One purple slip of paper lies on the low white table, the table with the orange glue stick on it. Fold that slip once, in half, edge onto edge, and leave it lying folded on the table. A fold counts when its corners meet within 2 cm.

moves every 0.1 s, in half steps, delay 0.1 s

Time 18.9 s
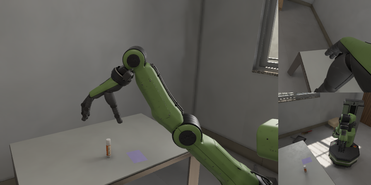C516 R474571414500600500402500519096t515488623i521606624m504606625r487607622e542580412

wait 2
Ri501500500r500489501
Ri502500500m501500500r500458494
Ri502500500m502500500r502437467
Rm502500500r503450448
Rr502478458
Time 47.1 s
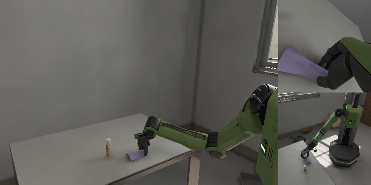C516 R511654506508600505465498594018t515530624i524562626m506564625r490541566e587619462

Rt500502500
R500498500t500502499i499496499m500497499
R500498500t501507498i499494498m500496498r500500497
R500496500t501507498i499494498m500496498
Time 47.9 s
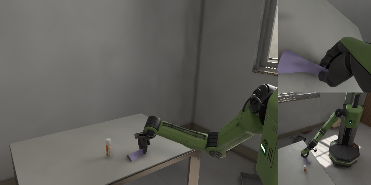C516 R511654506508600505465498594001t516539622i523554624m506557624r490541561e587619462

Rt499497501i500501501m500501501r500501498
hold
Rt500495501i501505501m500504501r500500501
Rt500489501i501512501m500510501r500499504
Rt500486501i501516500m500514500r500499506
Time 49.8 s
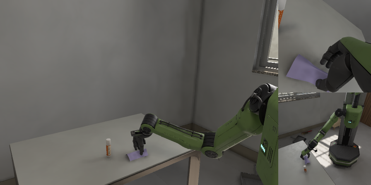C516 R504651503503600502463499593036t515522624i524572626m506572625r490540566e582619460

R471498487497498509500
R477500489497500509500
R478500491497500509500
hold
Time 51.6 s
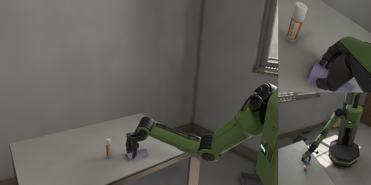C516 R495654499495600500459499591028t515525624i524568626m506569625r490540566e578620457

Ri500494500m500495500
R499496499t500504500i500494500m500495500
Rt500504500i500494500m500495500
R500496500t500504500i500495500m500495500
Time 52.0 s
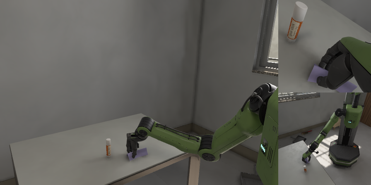C516 R495654499496600499459499591018t515529624i524561626m506563625r490540566e578620457

R500496500t500504500m500495500
R500496500t500504500m500496500
Rt500504500
R500496500t500501500i500498500
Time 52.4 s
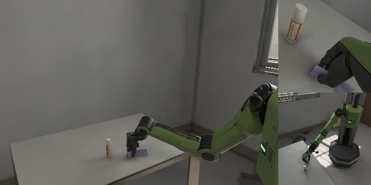C516 R495653499496600500459499591008t515534624i524556626m506557625r490540566e578620457

R500492500506492503500t500504499i499496499m500498499r500500499
R499486501511484505500i499495499m500497499r500500498
R500484503517478511500r500500497
R501484501522474512500r500500497
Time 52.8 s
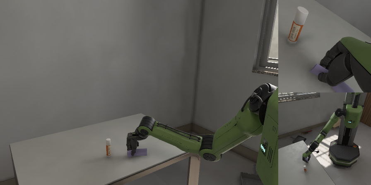C516 R495651499494600503455494589002t515537624i523553625m506555625r490540565e580620457

R501490501522472515500t500502500r500501498
R501498501522472515500r500501498
R501502501520472516500t500501500
R500504503519472518500
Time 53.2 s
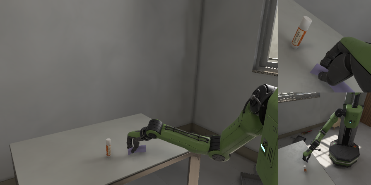C516 R495649500482597517440475576000t515538624i523552625m506553624r490541562e591622459

R502504504518472519500r500500501
R502504504518472519500t500499500r500500502
R502506504516472521500
R503508506513472521500r500500502
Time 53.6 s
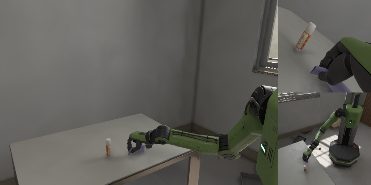C516 R494649501465590525430457558000t515538624i523552625m506553624r490541562e601621462

R503508506510476518500
R502506504509480514500
hold
R500500500500496503500r500499501
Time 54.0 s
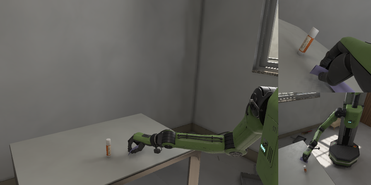C516 R494651502450583525428444541000t515537624i523551625m506553624r490541564e608619465

hold
hold
R507504498500498500500t500499500
R515508492500496500500
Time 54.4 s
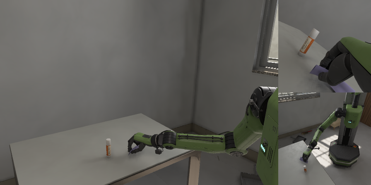C516 R494651502448582524428443539000t515537624i523551625m506553624r490540565e609619465

R521508489500494500500
R522508488500492500500
R521508489500492500500t500501500
R517508491500494500500
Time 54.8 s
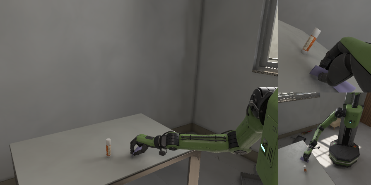C516 R498652500447582522426443536001t515536624i523551625m506553624r490540565e613618466

R511504494
hold
hold
hold
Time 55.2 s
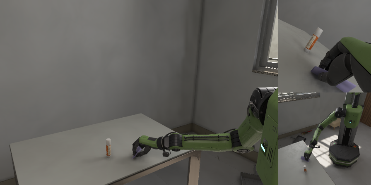C516 R500653499447582520425443534000t515537624i523551625m506553624r490540565e616617467

R500498497496510493500t500499500i501502501m500502501
R500496494491520486500t500494500i501508501m500507501
R500494494491524483500t500489501i501515501m500513501r500500501
R503494494492522485500t500489500i500513499m500514500
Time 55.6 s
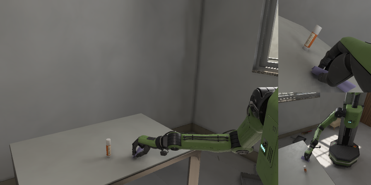C516 R501653498454586522426449543008t515534624i524556626m506558625r490540565e614617466

R501496493492522485500i500510499r500500501
R498498493491524483500m500504500
R498498493488524483500
R500500494488524483500
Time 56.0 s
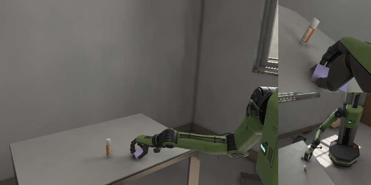C516 R501653497468592522429461559029t515525624i524568625m506569625r490540566e609620463

R500500494485524484500
R497500494485524484500
R496500496484524485500
R493502499484524485500
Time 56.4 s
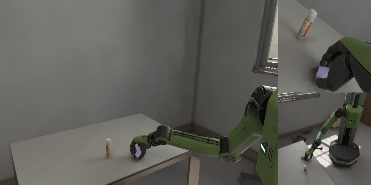C516 R502653496482597517437476574030t515524624i524569625m506569625r490540566e600623460

R493504499481526485500
R493504499480528484500
R493502502480528487500
R493502502481526488500
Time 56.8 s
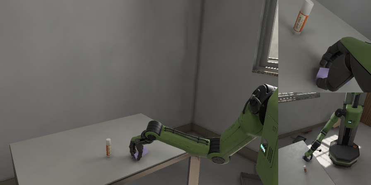C516 R501654495495600505452494587030t515524624i524569625m506569625r490540566e588623457

R494502503483526489500
R496500502486524492500
R497494500490516496500
R499488499496510499500
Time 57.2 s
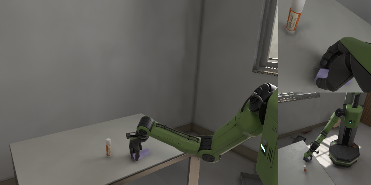C516 R499654495502600492469508595030t515524624i524569625m506569625r490540566e577620456

R501482496
R505478491500502500500
R504480490
R504484490
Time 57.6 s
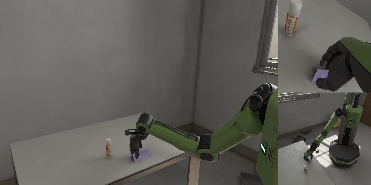C516 R500650493502600492471508595030t515524624i524569625m506569625r490540566e576620456

hold
hold
hold
R503500506506494505500t500501500m500499500
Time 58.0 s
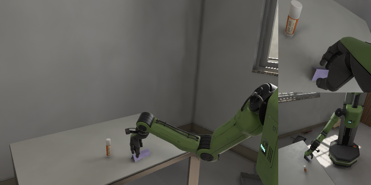C516 R500649492502600492471509595030t515524624i524569625m506569625r490540566e576620456

R507500512512490508500t500504499i499499500m500498499r500501498
R512502517513490507500t500501500i499501500m500499500r500500501
R512502517510492504500t500503500i500499500m500498500r500500499
R515502516508496500500m500499500r500500498
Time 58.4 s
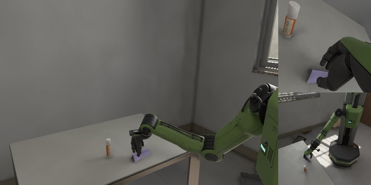C516 R502649495498600499465500594027t515526624i523569625m506568625r490540565e581621457

R516502518504498496500r500500497
R518504519504500493500t500499500i500501500r500500502
R519508518503502491500t500502500i500499500m500498500r500500501
R512506511t500499500m500500501r500500502
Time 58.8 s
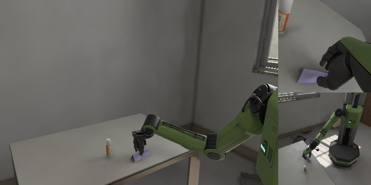C516 R505650499501600503464498593025t515528624i524568625m506567625r490540565e585620459

R504502504t500502500i500499500m500499500
Rt500499500i500499500m500501500r500500501
hold
Rt500502500i500497500m500496500
R500502500i500497500
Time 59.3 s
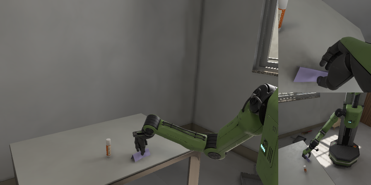C516 R507651500503600503465498594023t515528624i524566625m506566625r490540566e585620460

R500504500t500503500i500497500m500495500
Rt500503500i500497500m500495500
Ri500497500m500495500
Rt500503500i500496500m500495500
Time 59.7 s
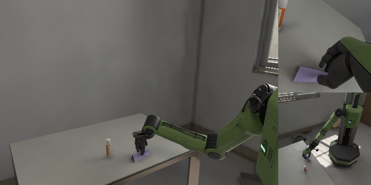C516 R507651500503600503465498594014t515532624i524562625m506560625r490540566e585620460

Ri500496500
R500498500t500503500i500496500
R500496500t500503500i500496500
R500494500
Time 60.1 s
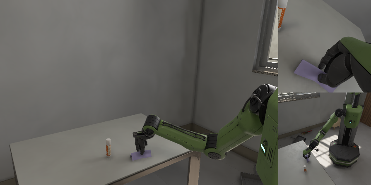C516 R507651500503600503465498594007t516535624i524558625m506556625r490540566e585620460

R500494500500498500500i499500500m500498500
R500492500506492503500t500502499i499499499m500497499r500500498
R500490500510486507500t500502499i500499500m500497499r500500497
R500488503513482509500
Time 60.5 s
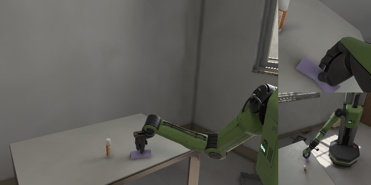C516 R507650500501600506461495592002t516537623i523556625m506554625r490540565e586620460

R500490503517478511500r500500497
R500494503517474514500r500501498
R501498501517474514500r500501498
R501500501516474515500t500501500
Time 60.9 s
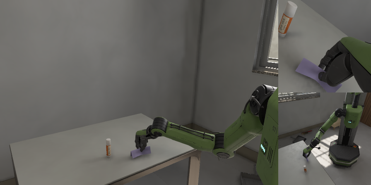C516 R506648502491598517448481583001t516538623i524555625m506553624r490541561e595620463

R501500501516474515500
R503502503513474515500
R502502504513472515500m500499500
R502502504512472517500
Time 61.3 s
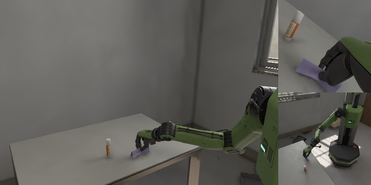C516 R506648502476594525436466569000t516539623i524555625m506553624r490541561e606618466

R502504504510472515500
R502506504508470515500
R502506504508470515500
R503504506506470514500i500499500
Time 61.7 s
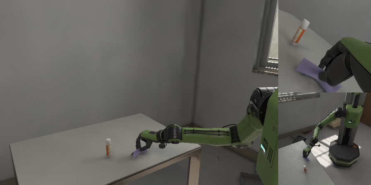C516 R506648503461589525427454551000t516539623i524555625m506552624r490541561e615613471

R503504506506470514500
R502504504505474513500
R503504503502480510500t500501500
R510508498500486506500
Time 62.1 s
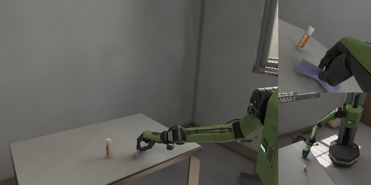C516 R506649504447583519424444533000t516539623i524554625m506552625r490541561e621608474

R515510495500488503500m500499500
R521512492499486501500
R525514491499484501500
R524514492500486500500
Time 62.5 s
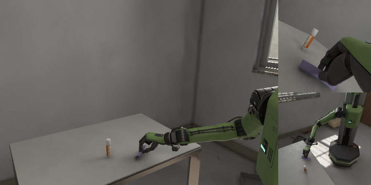C516 R509651503444582513422443526000t516539623i524554625m506552625r490541561e623606475

R520512494500490500500r500500501
R513506495499494499500t499500500
Rt499499501r500499502
R501500499500500500500m500499500
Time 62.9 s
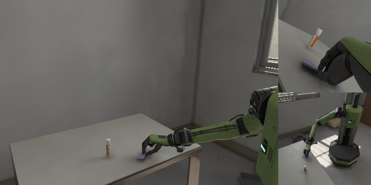C516 R513653502444582509420443521000t516538624i524554625m506552625r490541561e626603476

Rr500500502
R500500500
Rr500500501
R499498499500506497500i500501500m500501500
R498496496497518489500t500495500i500506501m500507501r500499501
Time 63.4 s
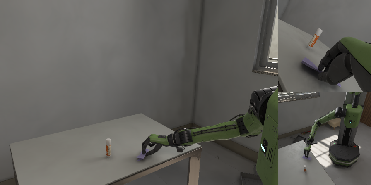C516 R513653501444582509420443521001t515537625i524554625m506552625r490541564e626603477

R500494494495526485500t500490500i500512500m500514500r500500502
R501496496497524486500t500488500i500513500m500516500r500500502
R501498496498520490500
R501498496497518492500m500505500
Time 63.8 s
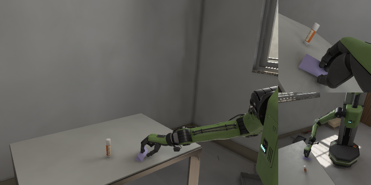C516 R513653501453587515420451535021t515529625i524565625m506564625r490540565e625603476

R500498494497520492500t500497500
R498498496497522492500
R498498496497522492500
R500498494496522493500
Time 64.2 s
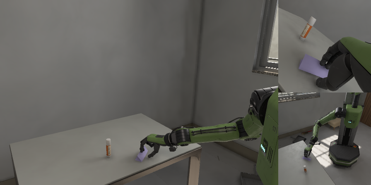C516 R513653500461590520423457547030t515524624i524569625m506569625r490540566e624607474

R500500492494522492500
R497500494494520492500
R497500497494520492500
R498498496494520492500
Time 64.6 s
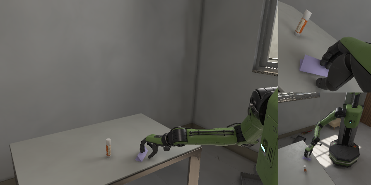C516 R514653499470593522430463561030t515524624i524569625m506569625r490540566e620612470

R498498493494518492500
R498500496494518492500
R497500497491518492500
R498500496491518492500
